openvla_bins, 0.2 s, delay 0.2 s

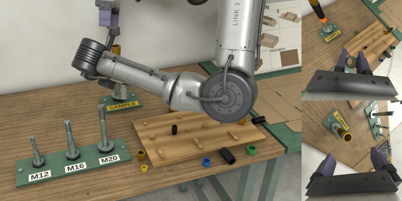R -145 -264 1089, -8 98 16, -11 15 -98, 94. L -75 -64 889, 37 20 91, 87 26 -41, 28. Base. Camera 672, -1 -84 -55

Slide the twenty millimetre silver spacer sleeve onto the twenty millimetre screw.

128 128 128 128 128 128 255 113 135 123 128 128 128 54 128 128 128
